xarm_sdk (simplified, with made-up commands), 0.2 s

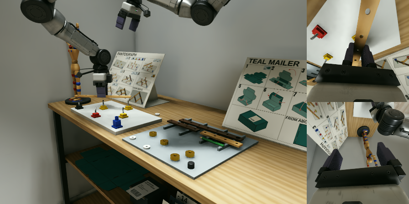R 494 237 396, 15 35 -93, -85 53 6, 94. L 402 353 89, 0 0 -100, 99 -11 0, 23. Camera -702 146 336, 97 -3 -25, -3 -100 -1
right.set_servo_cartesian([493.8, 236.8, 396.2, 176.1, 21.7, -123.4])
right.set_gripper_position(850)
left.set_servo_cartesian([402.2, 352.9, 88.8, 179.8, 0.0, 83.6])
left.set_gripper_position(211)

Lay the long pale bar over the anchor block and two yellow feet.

right.set_servo_cartesian([493.7, 236.9, 396.2, 176.1, 21.7, -123.4])
left.set_servo_cartesian([402.2, 352.9, 85.7, 179.8, 0.0, 83.6])
left.set_gripper_position(0)
